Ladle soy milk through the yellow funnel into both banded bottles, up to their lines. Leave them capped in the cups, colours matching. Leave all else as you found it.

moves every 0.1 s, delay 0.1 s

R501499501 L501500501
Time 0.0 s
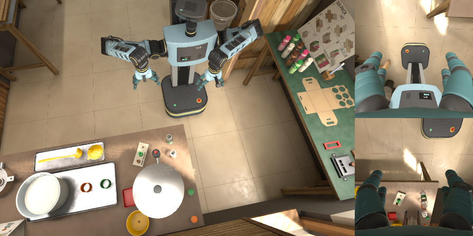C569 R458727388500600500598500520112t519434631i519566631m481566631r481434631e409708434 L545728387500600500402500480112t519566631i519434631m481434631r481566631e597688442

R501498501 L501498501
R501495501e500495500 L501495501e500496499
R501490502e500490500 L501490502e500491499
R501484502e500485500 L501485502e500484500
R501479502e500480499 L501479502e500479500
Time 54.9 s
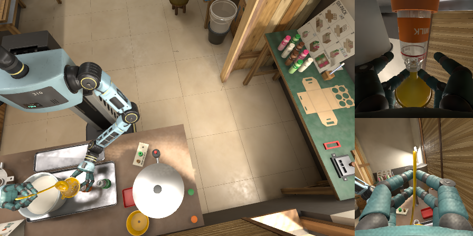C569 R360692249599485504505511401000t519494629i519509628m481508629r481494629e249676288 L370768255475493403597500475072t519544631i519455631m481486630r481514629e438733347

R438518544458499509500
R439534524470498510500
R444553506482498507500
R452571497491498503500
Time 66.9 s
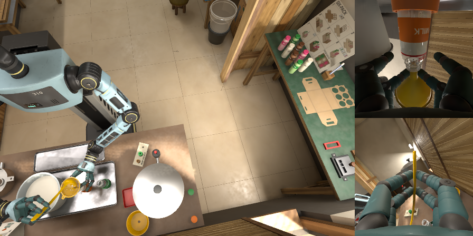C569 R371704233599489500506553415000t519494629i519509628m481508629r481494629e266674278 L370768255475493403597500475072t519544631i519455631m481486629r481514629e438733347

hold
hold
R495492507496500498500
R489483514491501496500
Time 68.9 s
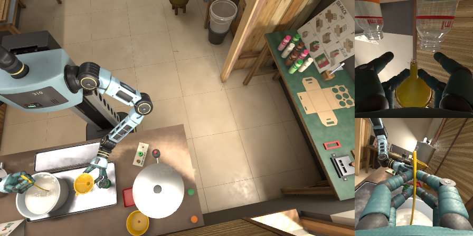C569 R325740261599493510507462408000t519494629i519509628m481508629r481494629e240687298 L393757260475494403597500475072t519544631i519455631m481486629r481514629e456721354

R500511521486500500500 L513504503
R500506527481500501500
R500496527481500501500
R500485522484500501500
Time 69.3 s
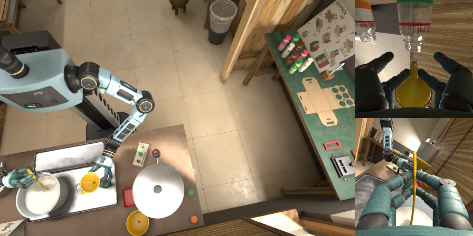C569 R325744268599494511506447415000t519494629i519509628m481508629r481494629e239689299 L397758260475494403597500475072t519544631i519455631m481486629r481514629e458719356

R500475514490500500500 L500499501
R500468507
R500466504
R500466502
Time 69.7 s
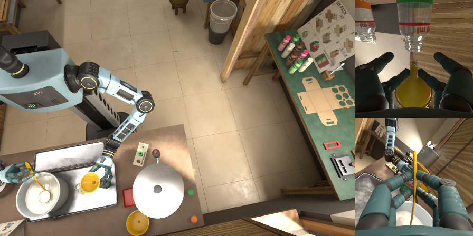C569 R325736272599496511506438422000t519494629i519509628m481508629r481494629e234685306 L397758260475493403597500475072t519544631i519455631m481486629r481514629e458719356

R500468502498499500500t499522487m501466473r501532476
R500471503497500500500
R500478507495500499500
R500486510493500499500
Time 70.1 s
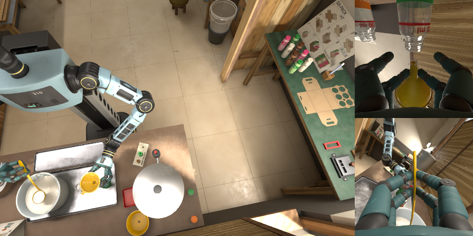C569 R325726273599497511507437423000t518494629i519509628m481508629r481494629e230681311 L397758260475493403597500475072t519544631i519455631m481486629r481514629e458719356

R500493510492499499500
R500498507494500500500
R501500505496500500500
R501500503
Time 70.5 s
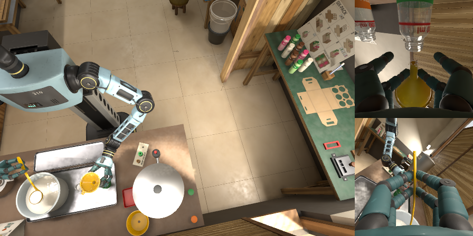C569 R325724275599497512506431428000t518494629i519509628m481508629r481494629e228680315 L397758260475493403597500475072t519544631i519455631m481486629r481514629e458719356

hold
hold
hold
R504498502499499501500 L500502501
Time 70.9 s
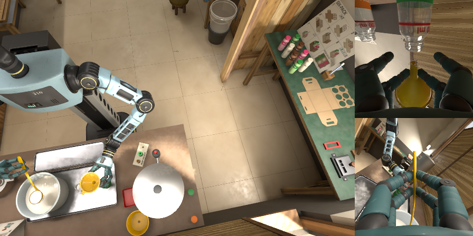C569 R325724276599497512506431428000t518494629i519509628m481508629r481494629e228680315 L397758260475493403597500475072t519544631i519455631m481486629r481514629e458719356

R508496503 L499505501499500500500
R514490504499499502500 L499511500498500500500
R520484505 L500517499497500500500
R527476508499500502500 L500521499
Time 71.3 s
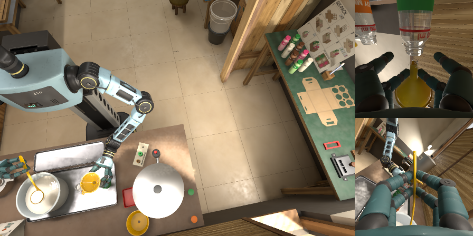C569 R328722276599499513508430429000t518494629i519509628m481508629r481494629e229680315 L397760260475492403597500475072t519544631i519455631m481486629r481514629e457720355

R534471510499500501500 L500521500
R542468513499500500500 L500516501
R550468515500500499500 L500511501
R558472517500500498500 L501506501
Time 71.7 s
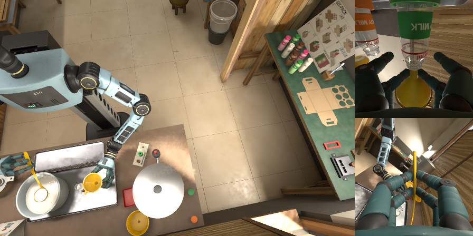C569 R340713279599500513509430429000t518494629i519509628m481508629r481494629e229679313 L397767260475491404597500475072t519544631i519455631m481486629r481514629e454724354

R564477518500500497500e526504459
R568484519500500496500
R569490520501500497500
R568495520501500497500
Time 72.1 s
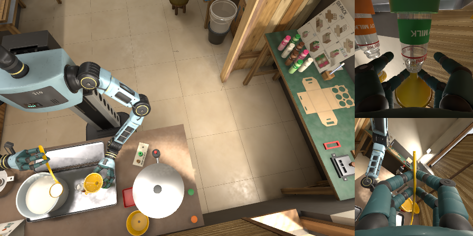C569 R361705285599496513507430429000t518494629i519509628m481508629r481494629e236680301 L397768260475491404597500475072t519544631i519455631m481486629r481514629e453724353

R564497519501501497500
R558498517
R552499515500501498500
R543499513
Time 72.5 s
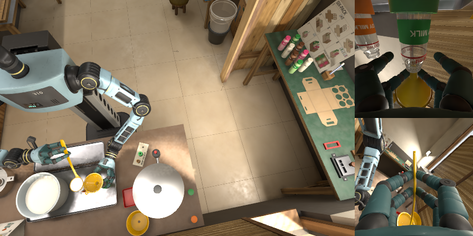C569 R382704290599494513505431428000t518494629i519509628m481508629r481494629e251692289 L397768260475491404597500475072t519544631i519455631m481486629r481514629e453724353

R535500511500500500500
R526500508499500501500
R519500506499501502500
R513500504499501502500
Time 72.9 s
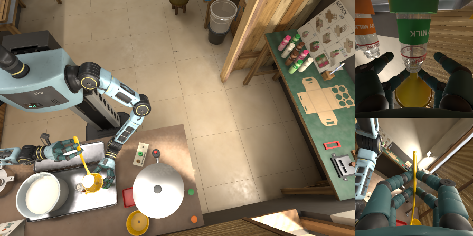C569 R394704294599494513505430428000t518494629i519509628m481508629r481494629e263702286 L397768260475491404597500475072t519544631i519455631m481486629r481514629e453724353

R508500503499501502500
R504500502
R502500502
hold
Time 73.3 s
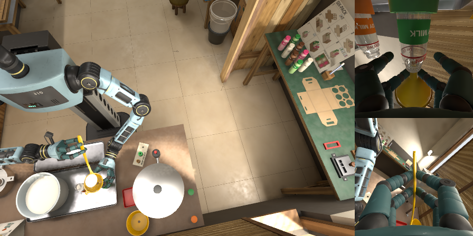C569 R397705294599496512506430429000t518494629i519509628m481508629r481494629e266704286 L397768260475491404597500475072t519544631i519455631m481486629r481514629e453724353

hold
R499499501
hold
hold
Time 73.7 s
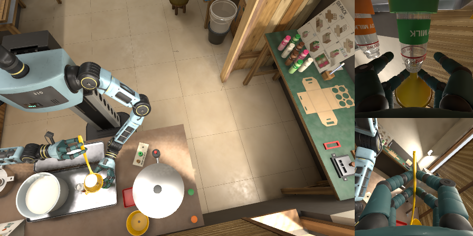C569 R397705294599496512506430429000t518494629i519509628m481508629r481494629e266704286 L397768260475491404597500475072t519544631i519455631m481486629r481514629e453724353

hold
hold
hold
hold
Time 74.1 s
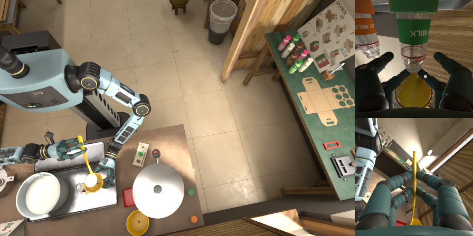C569 R397705294599496512506430429000t518494629i519509628m481508629r481494629e266704286 L397768260475491404597500475072t519544631i519455631m481486629r481514629e453724353

hold
hold
R499500500500500500500
R499502499502500500500
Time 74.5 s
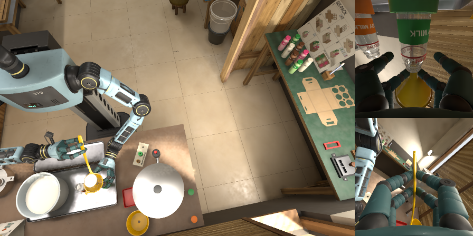C569 R397705294599496512506430429000t518494629i519509628m481508629r481494629e266704286 L397768260475491404597500475072t519544631i519455631m481486629r481514629e453724353

R499504495504500500500
R499504491508500500500
R499499484513500500500t501522487i500464471
R499493476519500500500
